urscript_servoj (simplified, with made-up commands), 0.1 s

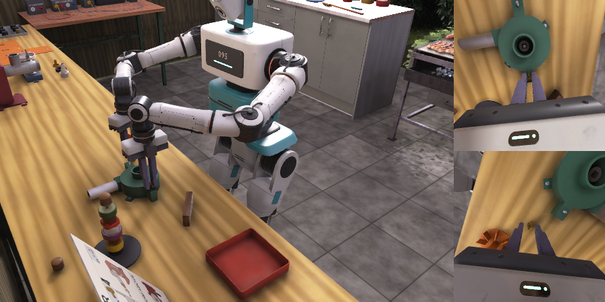R joints 74 27 -76 90 -105 97 -46, 490 -113 36, 0 0 -100, 96 28 0, 32. L joints 77 20 -71 70 -106 99 -48, 556 121 61, 0 0 -100, -100 9 0, 14. Torso joints 365. Base. Camera 1023 1011 792, -56 -63 -53, -75 66 0
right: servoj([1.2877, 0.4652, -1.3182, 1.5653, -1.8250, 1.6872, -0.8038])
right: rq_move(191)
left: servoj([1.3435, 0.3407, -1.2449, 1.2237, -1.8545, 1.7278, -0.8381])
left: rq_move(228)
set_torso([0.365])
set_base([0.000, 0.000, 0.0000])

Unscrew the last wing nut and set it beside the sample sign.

right: servoj([1.3271, 0.4631, -1.2970, 1.5708, -1.7897, 1.7307, -0.7960])
left: servoj([1.3429, 0.3416, -1.2451, 1.2229, -1.8566, 1.7258, -0.8393])
left: rq_move(255)
